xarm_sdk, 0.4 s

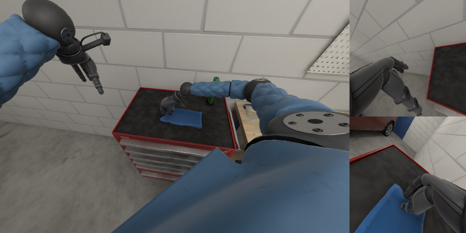R 531 -312 21, 2 2 -100, 75 66 3, 14, tips 16 30 124, 25 61 125, 6 60 125, -14 60 121. L 576 -39 318, 0 0 -100, -100 0 0, 96, tips 17 13 122, 29 -106 123, 6 -107 125, -18 -107 121. Camera 88 -48 558, 54 -40 -74, -59 -81 0
right.set_servo_cartesian([531.1, -311.5, 20.9, 178.3, 0.1, 131.0])
right.set_gripper_position(121)
right.move_thumb(16.4, 30.4, 123.9)
right.move_index(24.8, 60.9, 124.8)
right.move_middle(5.6, 60.2, 124.7)
right.move_ring(-13.8, 60.2, 120.9)
left.set_servo_cartesian([575.6, -39.1, 317.9, 179.9, 0.1, -89.9])
left.set_gripper_position(850)
left.move_thumb(16.9, 12.6, 122.0)
left.move_index(29.1, -106.0, 123.5)
left.move_middle(5.6, -106.9, 124.6)
left.move_ring(-18.0, -107.0, 121.0)

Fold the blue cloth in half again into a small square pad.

right.set_servo_cartesian([530.2, -312.4, 18.3, 178.4, 0.0, 131.0])
right.set_gripper_position(0)
right.move_thumb(16.9, 39.7, 123.7)
right.move_index(23.5, 51.7, 124.7)
right.move_middle(5.6, 51.7, 124.4)
right.move_ring(-13.5, 52.3, 121.0)
left.set_servo_cartesian([575.6, -39.1, 318.0, 180.0, 0.1, -89.9])
